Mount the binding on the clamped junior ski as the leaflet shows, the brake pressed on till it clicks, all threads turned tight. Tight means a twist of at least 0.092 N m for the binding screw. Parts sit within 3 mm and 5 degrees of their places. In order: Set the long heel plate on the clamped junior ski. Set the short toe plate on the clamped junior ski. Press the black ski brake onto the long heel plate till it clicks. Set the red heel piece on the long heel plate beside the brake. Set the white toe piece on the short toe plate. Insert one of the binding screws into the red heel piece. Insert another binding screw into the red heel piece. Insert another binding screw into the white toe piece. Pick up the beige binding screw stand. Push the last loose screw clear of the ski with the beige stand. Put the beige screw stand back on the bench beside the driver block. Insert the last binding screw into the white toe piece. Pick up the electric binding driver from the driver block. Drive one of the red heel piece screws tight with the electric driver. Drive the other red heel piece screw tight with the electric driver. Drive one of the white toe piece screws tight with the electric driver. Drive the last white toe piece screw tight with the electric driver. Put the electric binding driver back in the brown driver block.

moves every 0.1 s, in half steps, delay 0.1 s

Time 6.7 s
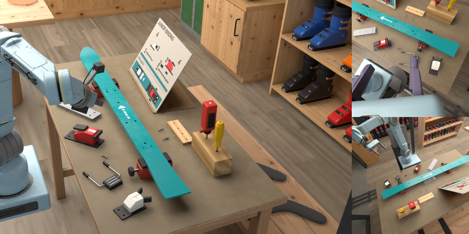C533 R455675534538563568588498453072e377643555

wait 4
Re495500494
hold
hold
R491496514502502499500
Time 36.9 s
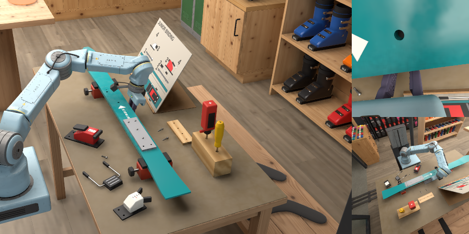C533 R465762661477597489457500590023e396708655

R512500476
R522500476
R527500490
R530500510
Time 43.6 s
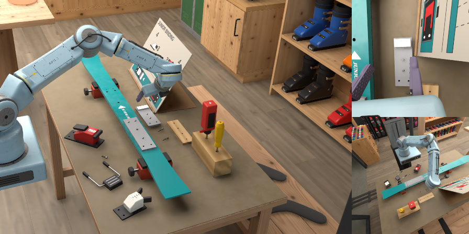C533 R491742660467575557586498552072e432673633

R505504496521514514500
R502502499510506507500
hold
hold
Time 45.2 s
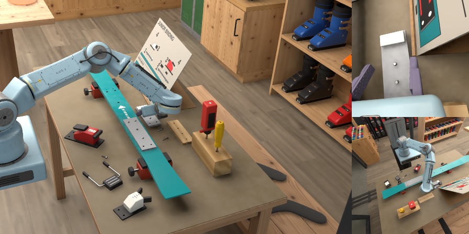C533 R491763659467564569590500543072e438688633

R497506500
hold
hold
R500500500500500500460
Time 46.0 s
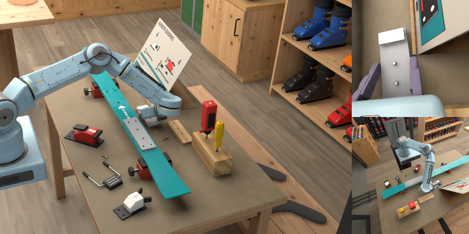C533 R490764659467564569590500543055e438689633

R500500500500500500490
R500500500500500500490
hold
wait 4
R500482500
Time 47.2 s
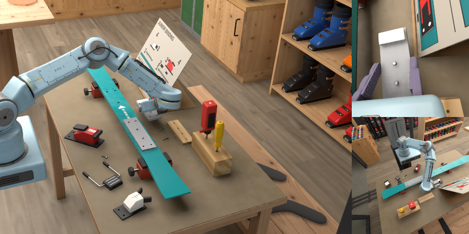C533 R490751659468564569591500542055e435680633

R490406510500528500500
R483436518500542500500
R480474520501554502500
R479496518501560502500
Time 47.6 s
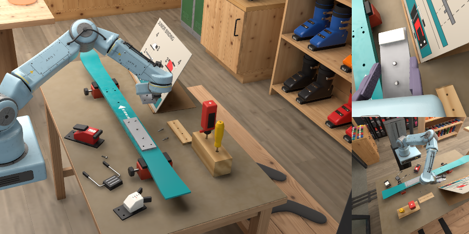C533 R487737662489564576599500514055e422666639

R479498518500562500500e415474543
R479498518500562500500
R478500517500562500500
R478500514500562500500
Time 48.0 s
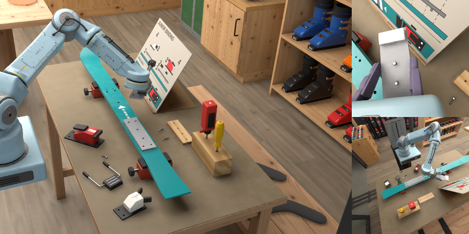C533 R483737666525564573595500468055e403662648

R478500514500560500500
R478502514500562500500
R478500514500562500500
R475500514500562500500
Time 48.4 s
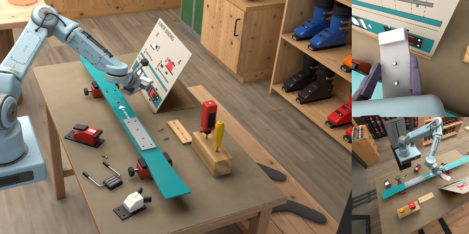C533 R478737668554564554571501429055e381664656

R474500512500560500500e408510517
R477500512500558500500e422506509
R478502511498554501500
R478502511498548501500
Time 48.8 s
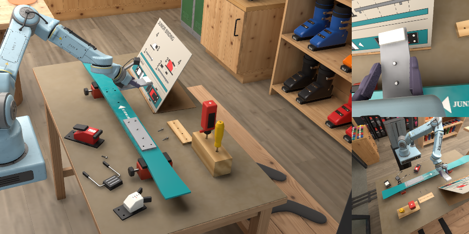C533 R472737670573565523530500405055e365665658

R482500509500542500500
R483500508500540500500
R482498509500540497500e534444469
R479496508502544499500e529464478
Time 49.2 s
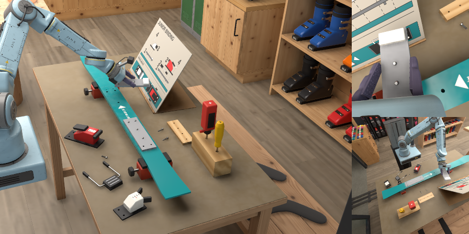C533 R469737672577564503504501400055e368654653

R476498508500548500500e515490494
R473500508498552501500e503518510
R469500508498558501500e488540524
R467500510501560502500e483556530
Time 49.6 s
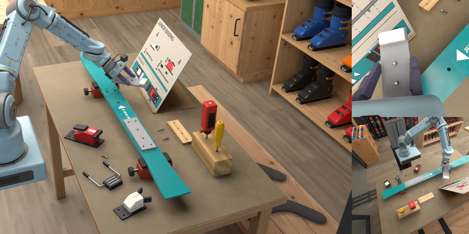C533 R463737673572564474465500406055e369656654

R463502510501562502500e490564533
R463500510498562501500e500566530
R466500511498560501500
R467500512500558500500
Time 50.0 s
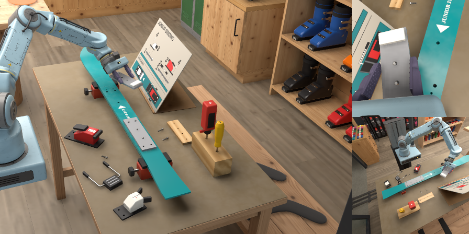C533 R455737676553565445428500431055e368669660

R472500509499554498500
R478500507499540498500
R485500504500528500500
R493498500500516500500
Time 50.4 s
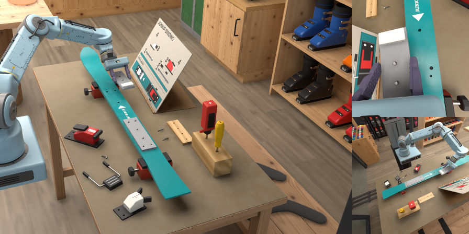C533 R449737678533565432410500456055e374677662

hold
hold
hold
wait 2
R495504486
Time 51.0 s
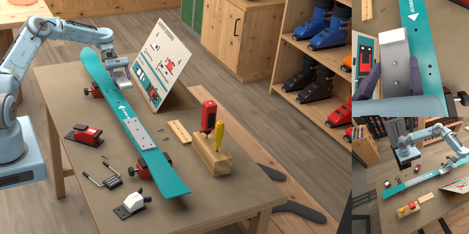C533 R449737678532565431409500459055e375677662

R486510471499500498500
R475516456
R471520452
R476522455498500501500
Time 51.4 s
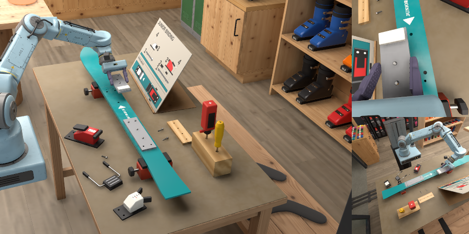C533 R446740670532564430409501459055e368674662

R483522468
R491524484
R496522495
R500520500
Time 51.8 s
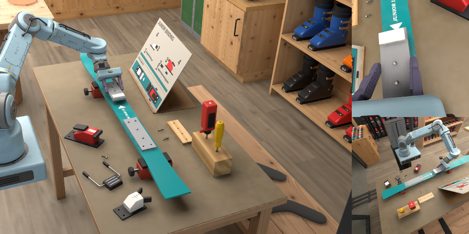C533 R442745665532564430409500459055e365674662

R501516502
R500512500
R500508500
R500506500
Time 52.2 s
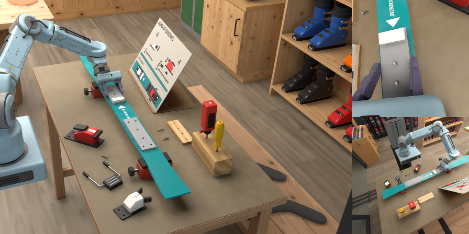C533 R442748665532564430409500459055e366676663

R500506500
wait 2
R500504500500500500510
R502500499500500500517
R499500498
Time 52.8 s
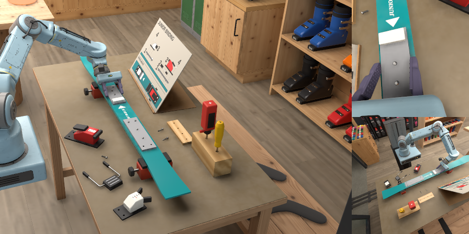C533 R442748665532564430409500459063e365676663

R498498497
R496488498
R499476498
R500466500
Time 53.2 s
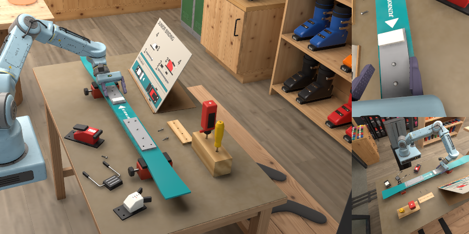C533 R442746664532564430409500459072e365674662

R500462500
R498466501e500474490
R500474500
R500488500
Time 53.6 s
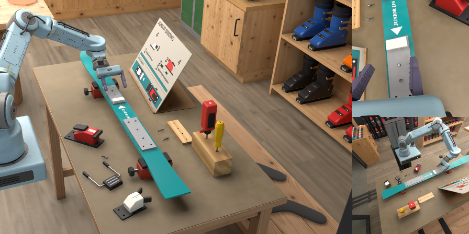C533 R442739664532564430409500459072e364669660

R500496500
hold
hold
B500497500
B500489500
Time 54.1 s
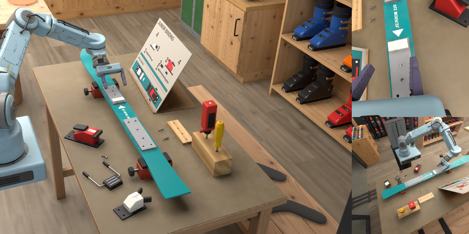C533 R442738664532564430409500459072e365669660

B500477500
B500465500
B500455500
B500448500
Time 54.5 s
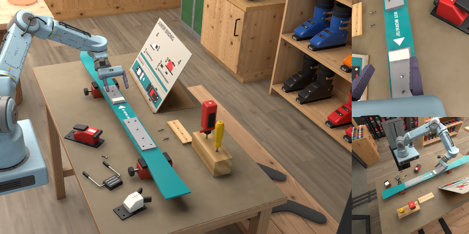C533 R447738654532564430409500459072e370669647

B500442500
B500439500
B500437500
B500438500
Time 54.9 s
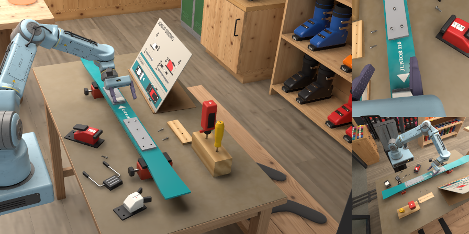C533 R459738628532564430409500459072e381669624

B500441499
B500448499
B500457500
B500467500
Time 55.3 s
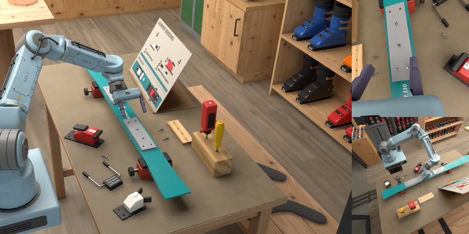C533 R469738606532564430409500459072e391669603

B500478500
B500489500
hold
hold
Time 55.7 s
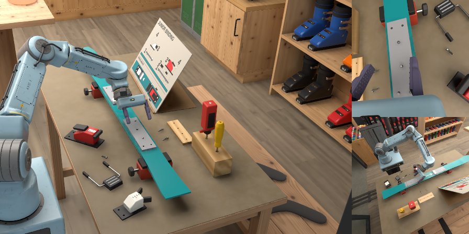C533 R471738601532564430409500459072e394669597

hold
hold
R495502484500498500500
R491504464500494500500
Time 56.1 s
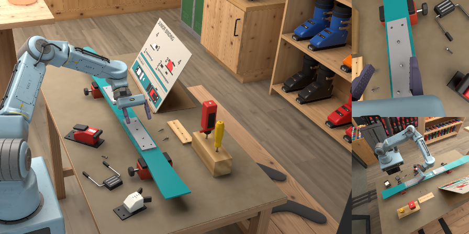C533 R471739600532564430409500458072e393669597

R485506444500490500500
R481508424500486500500
R478508407500484500500
R473510398500482500500
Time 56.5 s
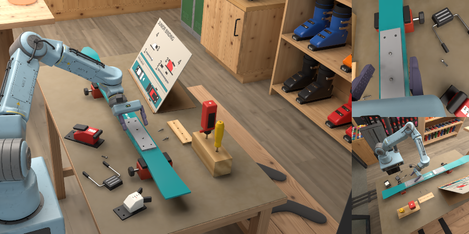C533 R467740584539564433413500450072e384662593

R471512392500480500500
R473512393502482499500
R473512398502482499500
R474510402500482500500
